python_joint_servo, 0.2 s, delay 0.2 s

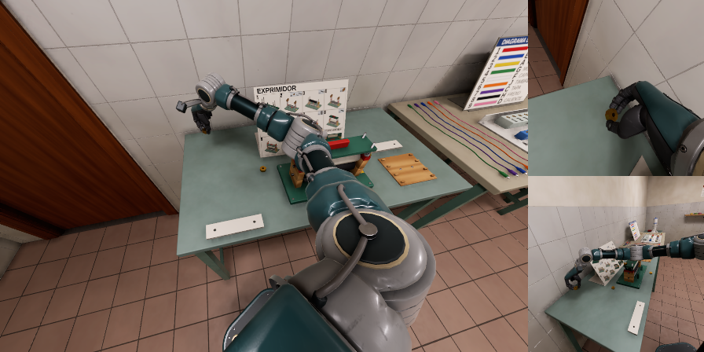R joints 66 42 -52 69 55 -66 17, 717 -290 157, 0 0 -100, 100 3 0, 19, tips 16 27 124, 24 62 125, 6 60 125, -10 42 56, -22 42 51. Torso joints 694. Base. Head -43 52. Camera 110 -56 609, 45 -42 -79, -68 -73 0
arm.servo_j([1.145, 0.739, -0.910, 1.198, 0.951, -1.154, 0.296])
arm.gripper.move(0.019)
arm.move_thumb(0.016, 0.027, 0.124)
arm.move_index(0.024, 0.062, 0.125)
arm.move_middle(0.006, 0.060, 0.125)
arm.move_ring(-0.010, 0.042, 0.056)
arm.move_little(-0.022, 0.042, 0.051)
torso.move(0.694)
base.move(0.000, 0.000, 0.000)
head.move(-0.751, 0.900)

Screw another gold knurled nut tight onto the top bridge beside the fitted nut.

arm.servo_j([1.190, 0.754, -0.836, 1.166, 1.310, -1.251, -0.313])
arm.gripper.move(0.005)
arm.move_thumb(0.016, 0.043, 0.120)
arm.move_index(0.023, 0.055, 0.123)
arm.move_middle(0.006, 0.052, 0.122)
arm.move_ring(-0.010, 0.044, 0.056)
arm.move_little(-0.021, 0.042, 0.051)
